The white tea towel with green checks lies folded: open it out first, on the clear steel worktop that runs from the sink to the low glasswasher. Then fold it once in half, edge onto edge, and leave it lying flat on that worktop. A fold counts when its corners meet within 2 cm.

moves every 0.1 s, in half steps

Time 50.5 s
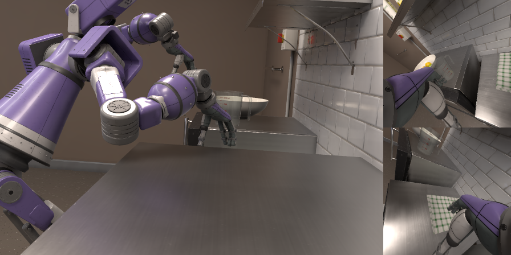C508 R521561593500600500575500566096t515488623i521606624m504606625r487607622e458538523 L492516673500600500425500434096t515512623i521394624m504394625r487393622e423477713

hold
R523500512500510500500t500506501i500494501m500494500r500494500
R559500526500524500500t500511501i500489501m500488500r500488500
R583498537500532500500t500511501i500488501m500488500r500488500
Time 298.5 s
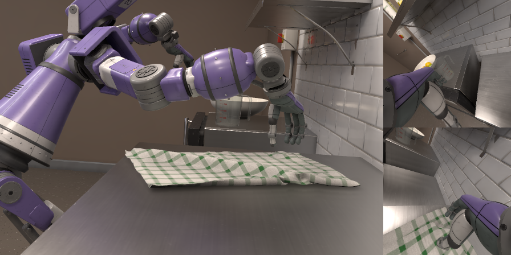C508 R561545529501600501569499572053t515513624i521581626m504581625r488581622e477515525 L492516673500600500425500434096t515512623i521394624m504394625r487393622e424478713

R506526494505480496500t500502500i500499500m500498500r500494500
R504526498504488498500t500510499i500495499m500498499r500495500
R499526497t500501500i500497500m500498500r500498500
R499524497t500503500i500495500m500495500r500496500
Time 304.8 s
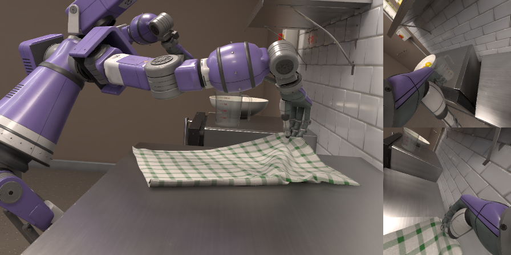C508 R568542538502600503563497577000t519542622i522556624m508551626r488548622e485509530 L492516673500600500425500434096t515512623i521394624m504394625r487393622e424478713

hold
hold
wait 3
R502514504
R505528508
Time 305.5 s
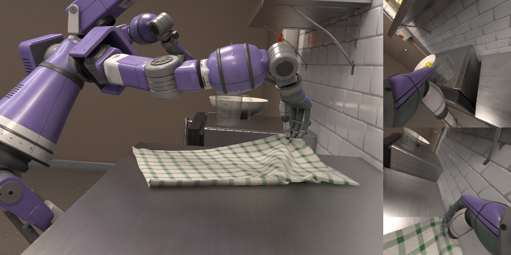C508 R568543538502600503563496577000t519542622i522556624m508551626r488548622e484509530 L492516673500600500425500434096t515512623i521394624m504394625r487393622e424478713

R505534508
R504530505
R502526504e495500497
R500522504e496498495
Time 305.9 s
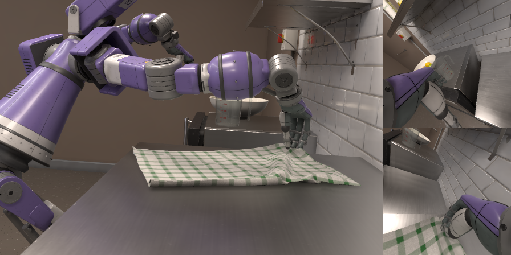C508 R569549539502600503563496577000t519542622i522556624m508551626r488548622e484510530 L492516673500600500425500434096t515512623i521394624m504394625r487393622e424478713

R501514503
hold
hold
hold
R501498494500506500500
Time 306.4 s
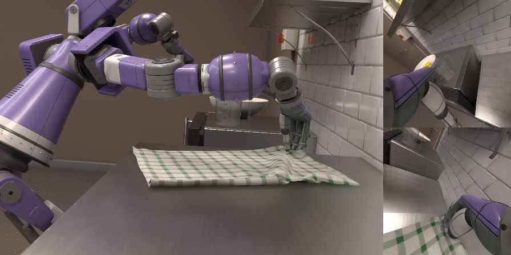C508 R569551540502600503563496577000t519542622i522556624m508551626r488548622e484510530 L492516673500600500425500434096t515512623i521394624m504394625r487393622e424478713

R503496488500510500500t500526487
R502496492500508500500t499519492i498489496m497491495r500503500
R503498499t497505498i499497499m497499497r500507500
R504500505t496490502i500507501m497511499r500512500
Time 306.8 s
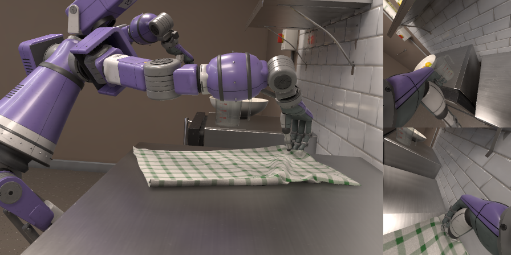C508 R569550538502600503567496574000t518542623i521556624m506551626r488551621e483510529 L492516673500600500425500434096t515512623i521394624m504394625r487393622e424478713

R504500505t496493502i500502501m498508499r500508500
R504498505t496486502i500507501m498514500r500509500
R504496505t499495500i500502500m499505500r500504500
R506496506t500492500i500507500m500507500r500508500
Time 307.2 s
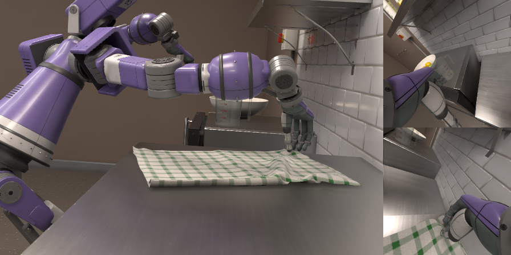C508 R570550539502600503567496574017t514531624i521562625m504564625r488562621e484509530 L492516673500600500425500434096t515512623i521394624m504394625r487393622e424478713

R506494506t501499500i500502500m500501500r500503500
R504484505500508500500t501494500i500507500m500506500r500507500
R500472500500516500500t500498500i500502500m500502500r500502500
R493454489499524502500t500492500i500507500m500507500r500507500
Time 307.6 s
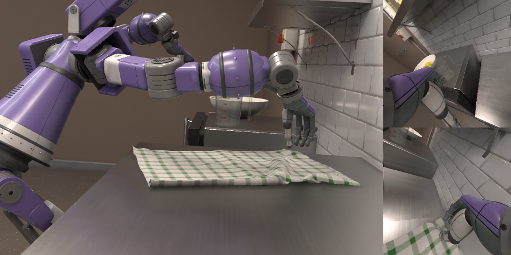C508 R571546540502600503571496570027t515526624i521568625m504568625r488569622e484510529 L492516673500600500425500434096t515512623i521394624m504394625r487393622e424478713

R486442480499528502500t500489500i500510500m500510500r500510500
R489458484498520499500
hold
hold
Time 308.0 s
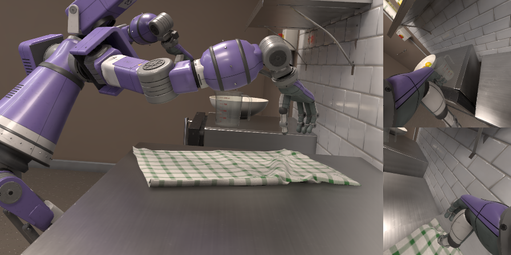C508 R569538537503600502580497560046t515516624i521578625m504578625r488578622e481511527 L492516673500600500425500434096t515512623i521394624m504394625r487393622e424478713

R500502500
R498504499
R493518496498494499500
R490532494497490498500
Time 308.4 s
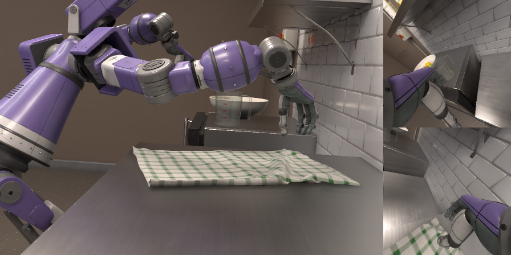C508 R569540537503600501579497561048t515515624i521578625m504578625r488579622e480512527 L492516673500600500425500434096t515512623i521394624m504394625r487393622e424478713

R486540492495488497500
R486538492495488497500
R491524495498492496500
hold
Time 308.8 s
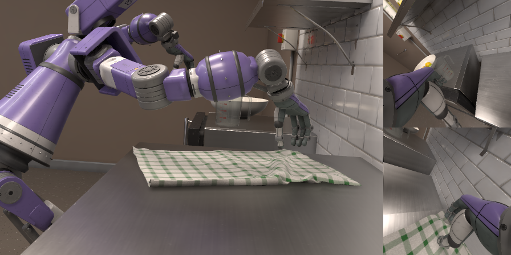C508 R566547535505600498574497567048t515515624i521578625m504578625r488579622e477516525 L492516673500600500425500434096t515512623i521394624m504394625r487393622e424478713

R500500500500500500500
hold
R500504500
R500518500
R500532500
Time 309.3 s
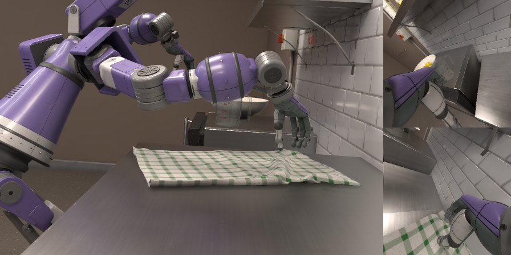C508 R566548535505600498574497567048t515515624i521578625m504578625r488579622e477516525 L492516673500600500425500434096t515512623i521394624m504394625r487393622e424478713

R500526500
R501512498
R500504500
R500504500
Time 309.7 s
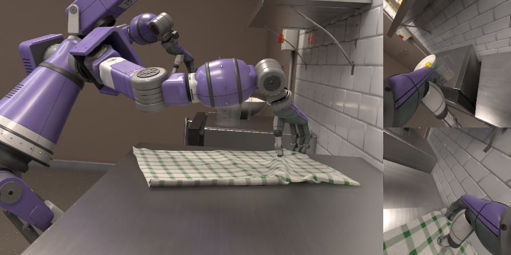C508 R566553535505600498574497567048t515515624i521578625m504578625r488579622e476517525 L492516673500600500425500434096t515512623i521394624m504394625r487393622e424478713

R500504500
R500504500
hold
R501504498
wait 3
R500504500
R502504501498502499500t500498500i500503500m500503500r500503500
